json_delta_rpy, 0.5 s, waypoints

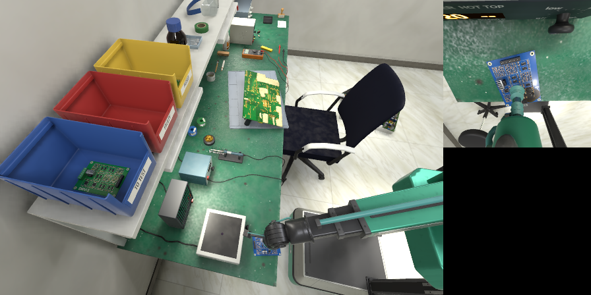R 551 164 25, 0 0 -100, 22 -98 0, 40. Camera 693 328 927, 13 -55 -83, -98 -20 -1

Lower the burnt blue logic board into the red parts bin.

{"arm": {"position": {"x": -1.9, "y": -1.7, "z": -18.5}, "rotation": {"roll": 0.1, "pitch": -0.1, "yaw": 0.5}, "grip": 0.00}}
